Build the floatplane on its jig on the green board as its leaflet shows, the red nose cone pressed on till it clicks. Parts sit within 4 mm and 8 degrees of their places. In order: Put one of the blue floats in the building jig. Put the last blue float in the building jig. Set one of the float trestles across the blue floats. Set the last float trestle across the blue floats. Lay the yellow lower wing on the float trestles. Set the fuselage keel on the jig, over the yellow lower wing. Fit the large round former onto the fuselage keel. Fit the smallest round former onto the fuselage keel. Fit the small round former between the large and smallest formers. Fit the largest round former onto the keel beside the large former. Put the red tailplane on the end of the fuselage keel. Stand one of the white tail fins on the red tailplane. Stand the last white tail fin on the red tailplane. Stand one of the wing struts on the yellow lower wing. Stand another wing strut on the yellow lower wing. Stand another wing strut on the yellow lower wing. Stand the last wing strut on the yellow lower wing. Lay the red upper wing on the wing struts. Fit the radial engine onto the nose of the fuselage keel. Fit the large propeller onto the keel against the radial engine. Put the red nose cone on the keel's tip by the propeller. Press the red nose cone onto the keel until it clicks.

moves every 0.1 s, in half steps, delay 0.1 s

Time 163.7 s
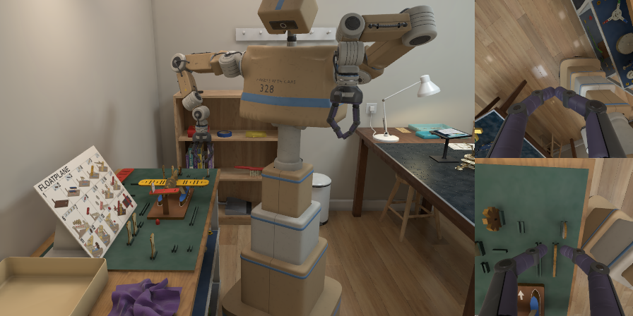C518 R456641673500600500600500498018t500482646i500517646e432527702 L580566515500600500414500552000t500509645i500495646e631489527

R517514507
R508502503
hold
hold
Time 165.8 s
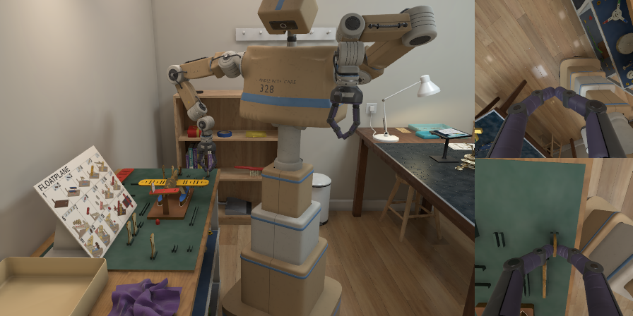C518 R461652675501600500600499498001t500492646i500510647e429537694 L580566514500600500414500551000t500509645i500495646e631490527

Rt500521487i500468479
R502496500t500528481i500459469
R502484500i500460470
R500472498
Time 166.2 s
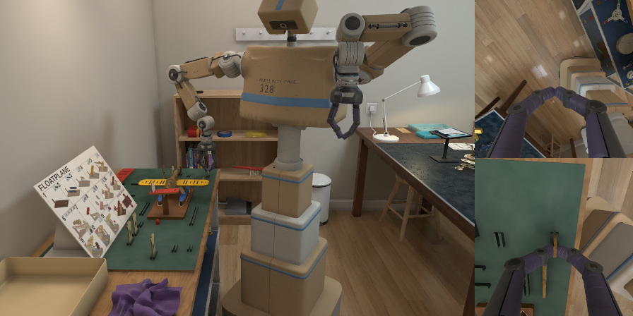C518 R461652675501600500600499498000t500494645i500508646e429536694 L580566514500600500414500551000t500509645i500495646e631490527

R498472484
R493476465
R488474435
R481468414
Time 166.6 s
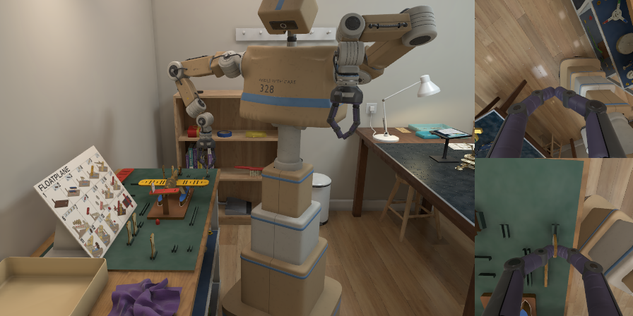C518 R460647671501600500600499498000t500495645i500508646e429533695 L580566515500600500414500551000t500509645i500495646e631490527

R480464404
R478466402
R478466404
R478466402502500498500
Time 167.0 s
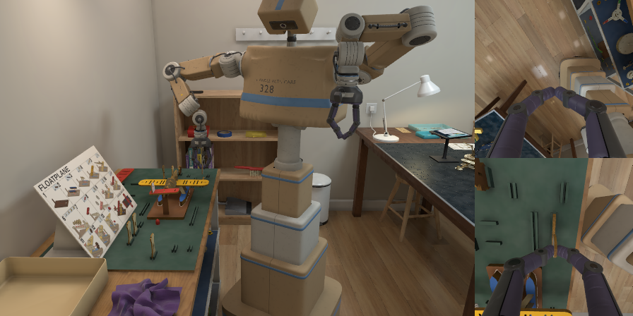C518 R456640651501600499600499498000t500495645i500508646e425536685 L580566514500600500414500551000t500509645i500495646e631490527

R481466400
R483468400
R483466398500500500500
R483466400
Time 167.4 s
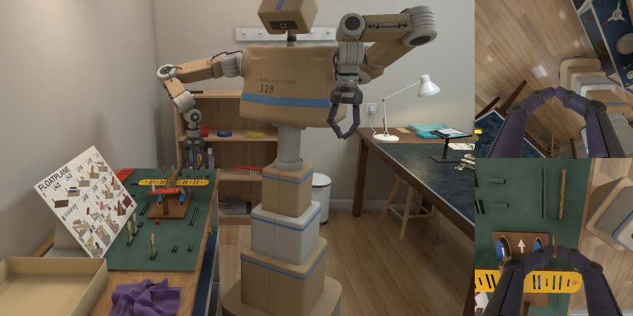C518 R451633630502600500600498498000t500495645i500508646e421538667 L580566514500600500414500551000t500509645i500495646e631489527

R483466398500500498500
R485466401e507480412
R484466403e509464414
R482466402e515460417
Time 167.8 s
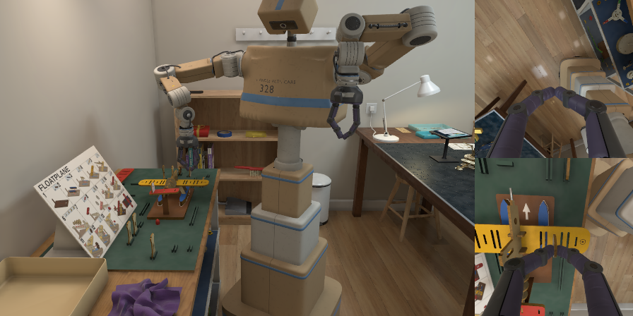C518 R447626607503600501600497498000t500495645i500508646e422535649 L580566514500600500414500551000t500509645i500495646e631489527

R482470402
R483474398498500500500
R483484398e539478415
R480492404e546482408
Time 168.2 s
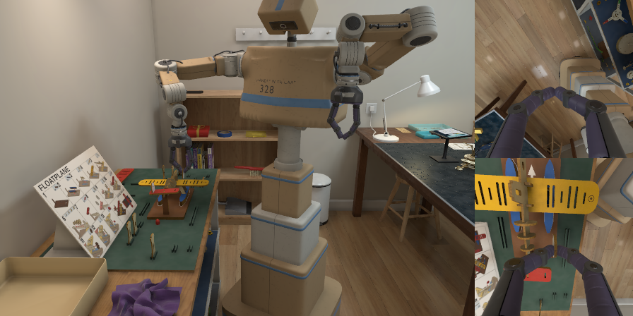C518 R444620585504600500600496498000t500495645i500508646e427529631 L580566514500600500414500551000t500509645i500495646e631490527

R481500412
R488508433498500500500
R493506465
hold
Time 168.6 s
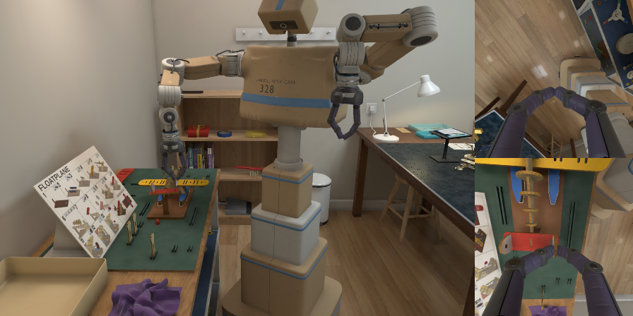C518 R440621566505600501600495498000t500495644i500508646e437528615 L580566514500600500414500551000t500509645i500495646e631489527

hold
hold
hold
hold
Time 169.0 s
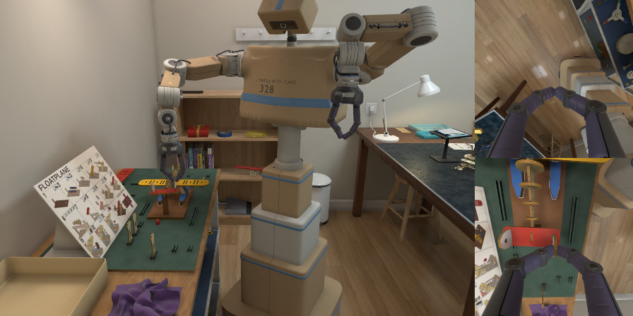C518 R440621565504600500600496498000t500495644i500508646e438528614 L580566514500600500414500551000t500509645i500495646e631489527

R501500504
R501500506
hold
hold
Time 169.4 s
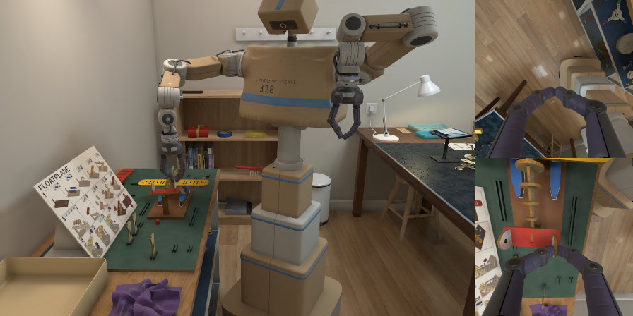C518 R440621565504600500600496498000t500495644i500508646e438528614 L580566514500600500414500551000t500509645i500495646e631489527

hold
R499502504500500498500
R497506504501500496500
R497508504
R501508504
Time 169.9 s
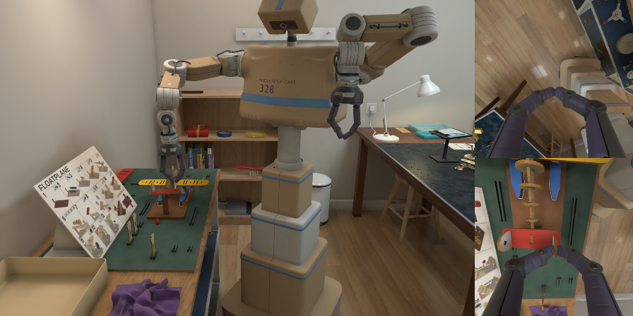C518 R439622565506600500600494498000t500495644i500508646e438529614 L580566514500600500414500551000t500509645i500495646e631489527

R501508504
R502506502
R502504502
R501502504
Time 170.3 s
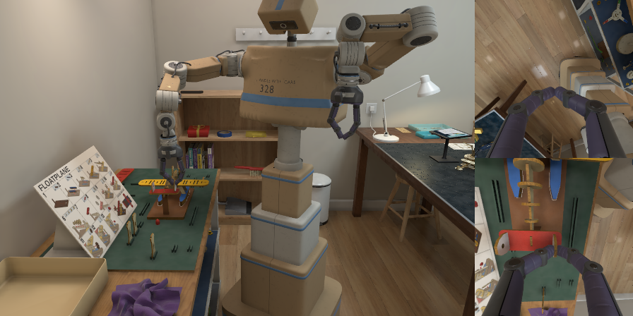C518 R439625565506600500600494498000t500495644i500508646e438530613 L580566514500600500414500551000t500509645i500495646e631489527

R499500504
R497498504
R499498504t500525483i500459469
R503498505
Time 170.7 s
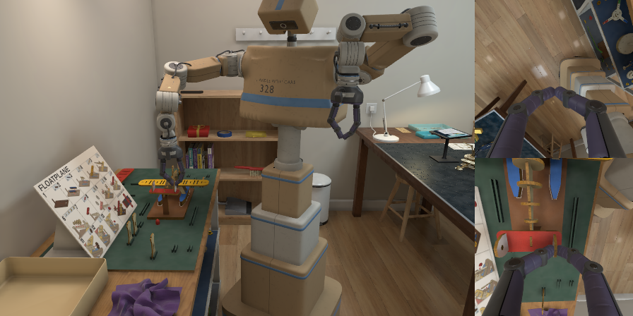C518 R439625565506600500600494498000t500495644i500508646e439531613 L580566514500600500414500551000t500509645i500495646e631489527

hold
R504498503
hold
R501500504
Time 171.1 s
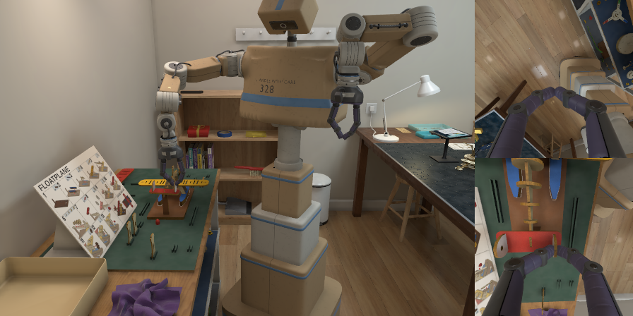C518 R440625565506600500600494498000t500495644i500508646e439531613 L580566514500600500414500551000t500509645i500495646e631489527

R499500504
hold
hold
R503500505501500506500
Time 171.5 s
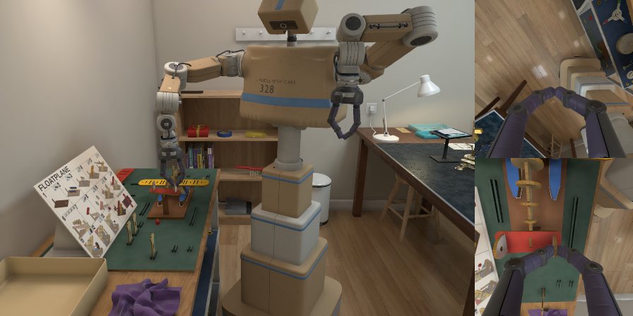C518 R439626565506600500600494498000t500495644i500508646e439531613 L580566514500600500414500551000t500509645i500495646e631489527

R506502503500500512500
R504502503500500510500
hold
hold
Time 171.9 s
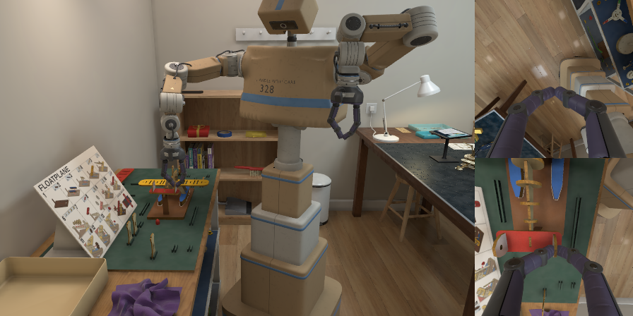C518 R440626565500600501600500498000t500495644i500508646e439531612 L580566514500600500414500551000t500509645i500495646e631489527

hold
R499494504499500494500
R497492506498500488500
R497494506498500490500
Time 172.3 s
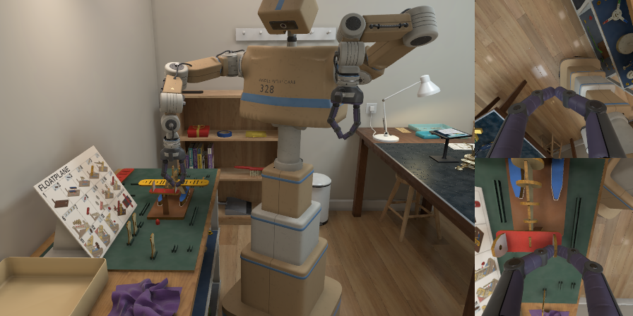C518 R440626565502600501600498498000t500495644i500508646e439531613 L580566514500600500414500551000t500509645i500495646e631489527

R499496504
hold
R502496502
hold
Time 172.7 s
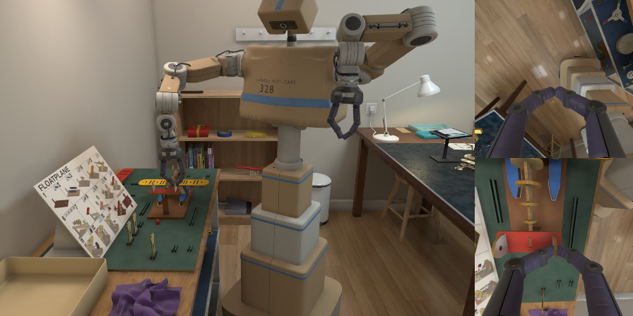C518 R439626565506600500600494498000t500495644i500508646e438531614 L580566514500600500414500551000t500509645i500495646e631489527

hold
hold
R502496502
hold
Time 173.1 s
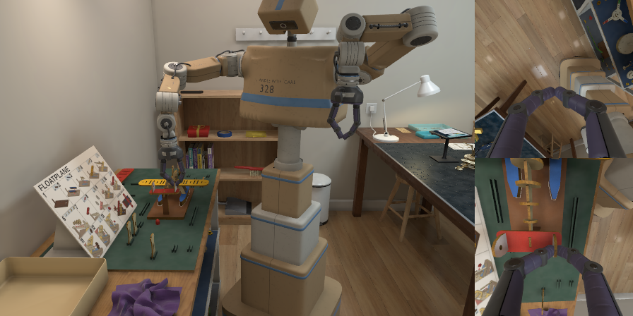C518 R439626565506600500600494498000t500495644i500508646e438531614 L580566514500600500414500551000t500509645i500495646e631489527

hold
hold
Rt500513493i500476487
Rt500501500i500499500
Rt500498500i500502500
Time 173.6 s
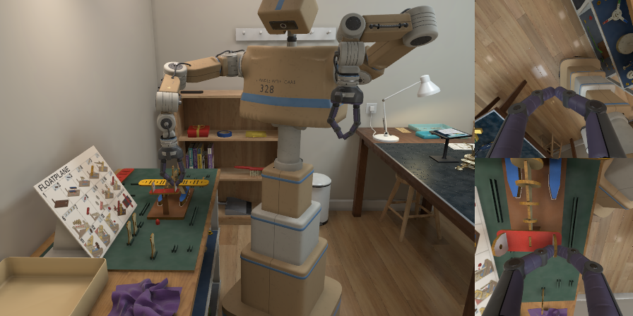C518 R440626565506600500600494498000t500495645i500508646e438531614 L580566514500600500414500551000t500509645i500495646e631489527

Rt500497500i500504500
Rt500496499i500504499
hold
Rt500496500i500501500
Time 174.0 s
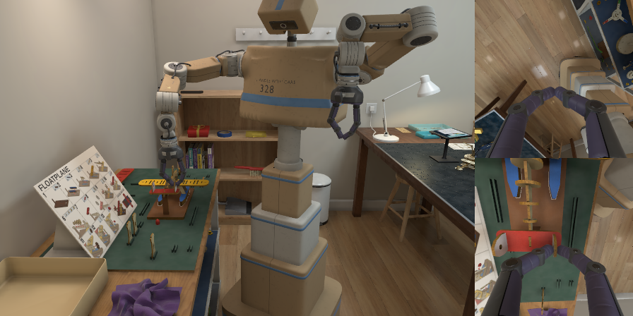C518 R440626565506600500600494498005t500491645i500512646e438531614 L580566514500600500414500551000t500509645i500495646e631489527

Rt500496501i500501501
R499488504
R499472504t500498501
R495466507i500501500
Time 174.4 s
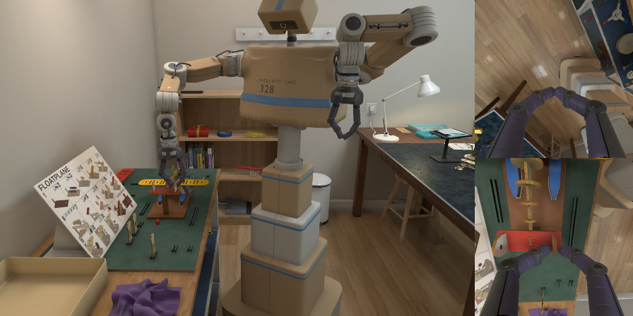C518 R439625565506600500600494498012t500486645i500514646e438531614 L580566514500600500414500551000t500509645i500495646e631489527

R485472516500502500500
R478476523500504500500t500499500
R471480528502506502500
R467486531502506502500
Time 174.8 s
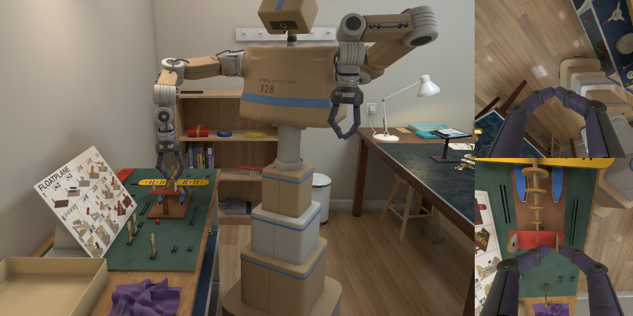C518 R437619567506600500600494496014t500485646i500515646e435527617 L580566514500600500414500551000t500509645i500495646e631489527

R469494534500506500500
R477498529500504500500
R489500517
hold
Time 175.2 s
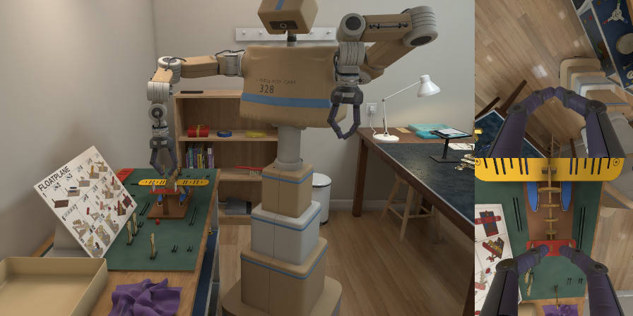C518 R430618573505600500600495492014t500484646i500515646e431526623 L580566514500600500414500551000t500509645i500495646e631489527

hold
hold
hold
hold
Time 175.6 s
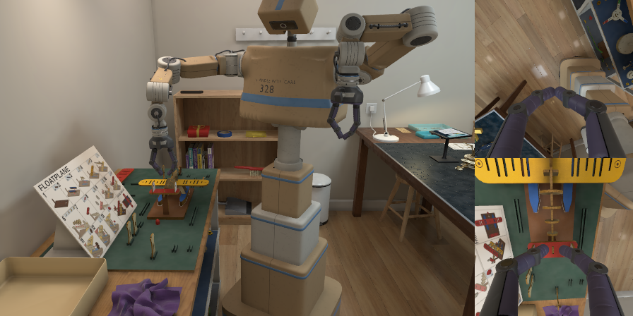C518 R429618574505600500600495492014t500484646i500515646e431526623 L580566514500600500414500551000t500509645i500495646e631489527

B506503504
B515507511
B522511516
B524512516
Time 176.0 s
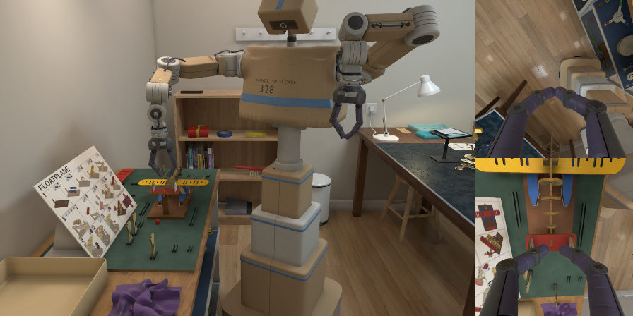C518 R430618567505600500600495494014t500484646i500515646e431526617 L582566511500600500413500550000t500509645i500495646e632489525

B520510513
B511505508
B507502505
B510504507
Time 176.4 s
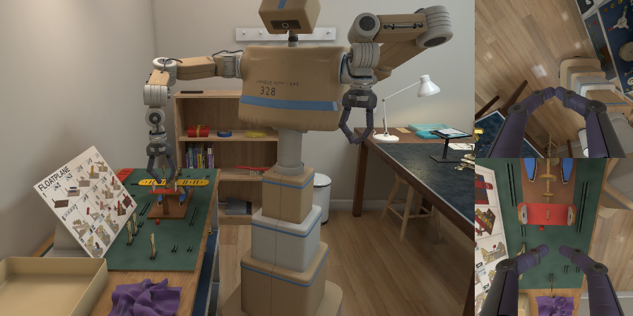C518 R432618554505600501600495498014t500484646i500515646e431526605 L586567503500600501412500547000t500509645i500495646e636489520

B518507512
R501500492 B526509517
B532512521
B535514523
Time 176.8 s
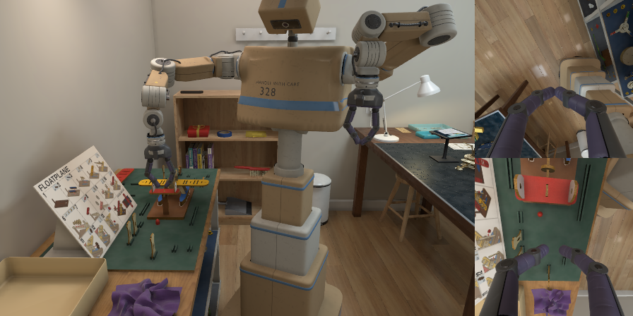C518 R433618540505600500600495502014t500484646i500515646e431526592 L588566495500600500410500543000t500509645i500495646e637490514

B537514524
B536513524
B533513523
B530511520
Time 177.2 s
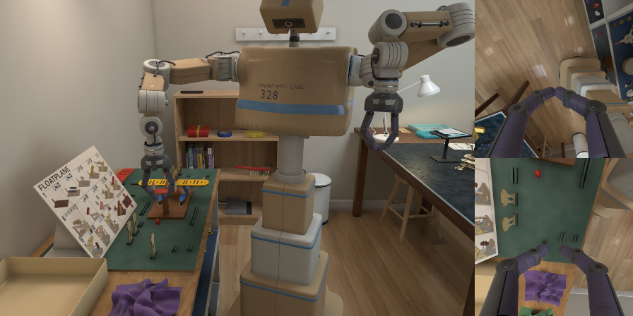C518 R437618515505600501599495509014t500484646i500515646e430526567 L596566481500600500407500536000t500509645i500495646e643489504

B524509516
B516506511
B508503505
hold
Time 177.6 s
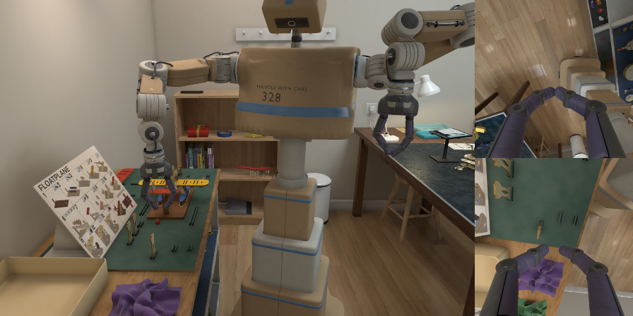C518 R441618500505600501599495513014t500484646i500515646e432526550 L601567473500600500405500532000t500509645i500495646e648489498

hold
hold
hold
hold
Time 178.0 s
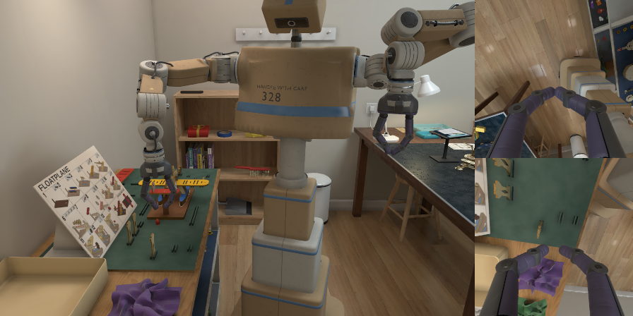C518 R441618501505600501599495513014t500484646i500515646e432526549 L600566474500600500405500532000t500509645i500495646e648489497

hold
hold
R481508515500502500500t500498500i500502500
R460518526500504502500
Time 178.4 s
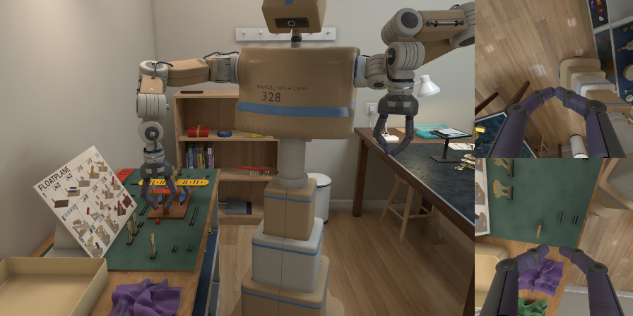C518 R440618501505600501599495513014t500484646i500515646e432526549 L600566474500600500405500532000t500509645i500495646e648489497

R442528536500508502500
R431534542499510504500
R426538545499510504500
R429536544497510504500
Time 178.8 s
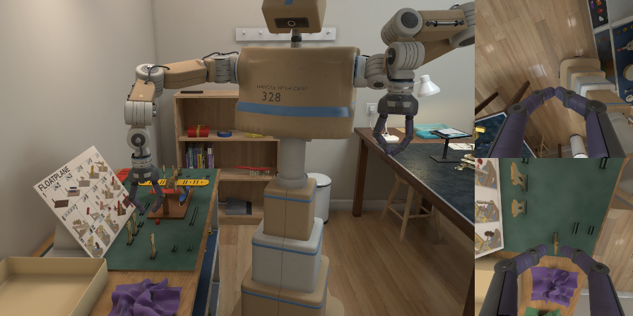C518 R427625508503600501600497507018t500482646i500517646e427529554 L600566474500600500405500532000t500509645i500495646e648489497

R426536545497512504500
R429536544499510504500
R442528536499508504500
R460518526
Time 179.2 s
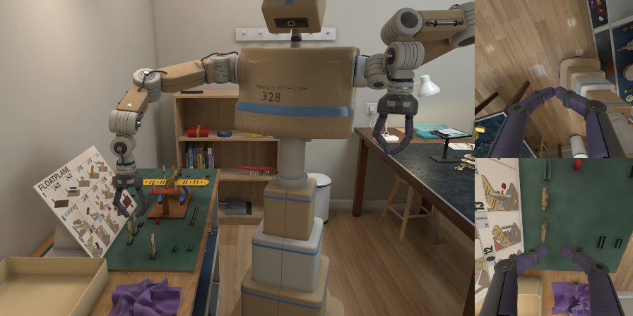C518 R413633516501600500600499500018t500482646i500517646e423534561 L600566474500600500405500532000t500509645i500495646e648489497

R477508517
R495502507500502502500
hold
hold
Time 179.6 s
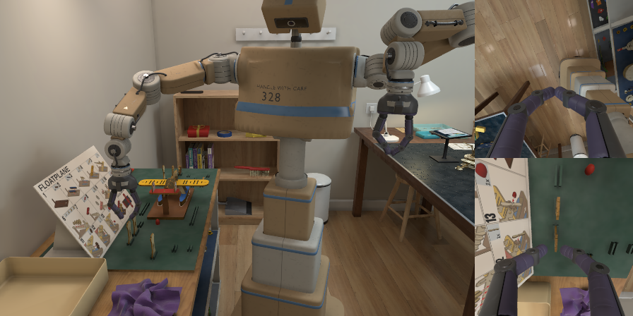C518 R407636519500600500600500498018t500482646i500517646e423536563 L600566474500600500405500532000t500509645i500495646e648489497

hold
hold
R504496501
hold
hold
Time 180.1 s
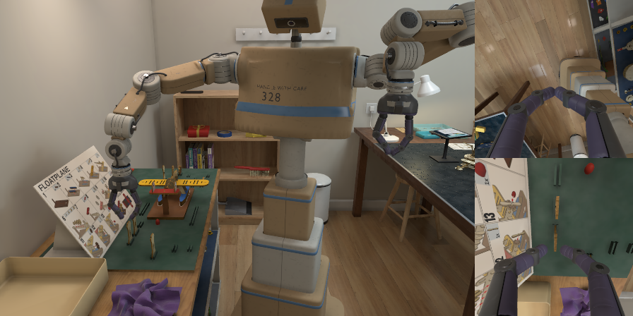C518 R407636519500600500600500498018t500482646i500517646e423536563 L600566474500600500405500532000t500509645i500495646e648489497

hold
R504512503
R504528503
R502532502
R504530503500498500500
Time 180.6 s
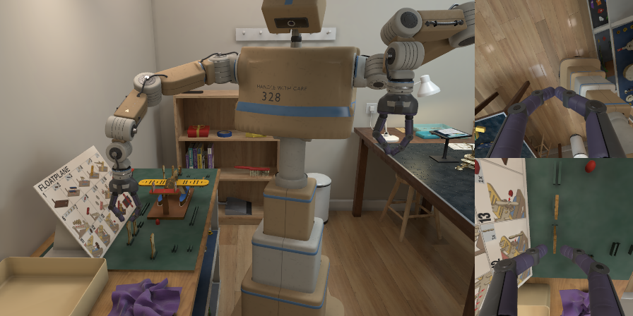C518 R407639519500600500600500498018t500482646i500517646e424538561 L600566474500600500405500532000t500509645i500495646e648489497

R504516503
hold
hold
Rt500504500i500495500
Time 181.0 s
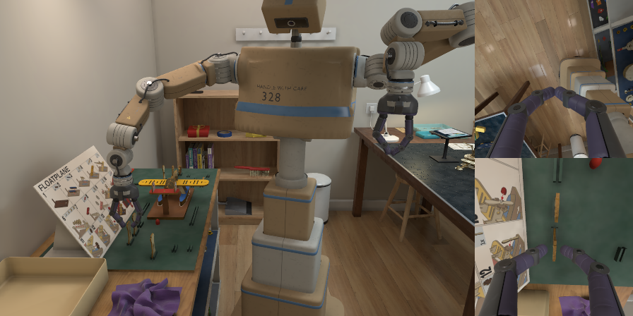C518 R407644519500600500600500498018t500482646i500517646e426541560 L600566474500600500405500532000t500509645i500495646e648489497

hold
R502498502t500504500
Rt500504500i500495500
Rt500504500i500495500
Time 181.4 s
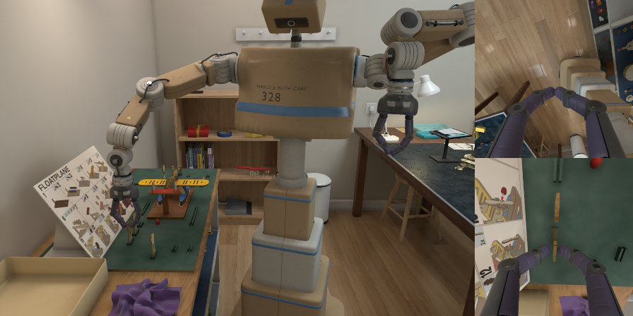C518 R407644519500600500600500498009t500487646i500512646e426541560 L600566474500600500405500532000t500509645i500495646e648489497

Rt500504500i500495500
Rt500504500i500495500
Rt500501500i500499500
Rt500510495i500483491
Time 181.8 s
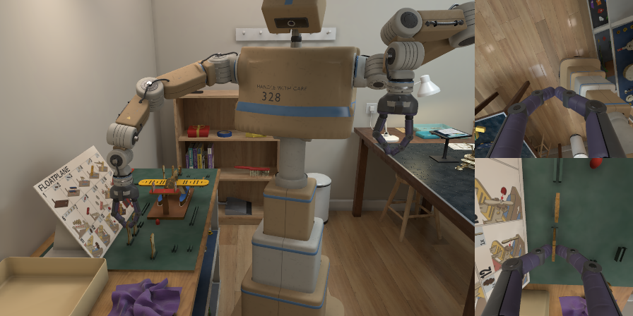C518 R407644519500600500600500498002t500491646i500509647e426541560 L600566474500600500405500532000t500509645i500495646e648489497

Rt500521488i500468479
R502494502t500529481i500459468
R502482502i500461470
R501470506i500461470
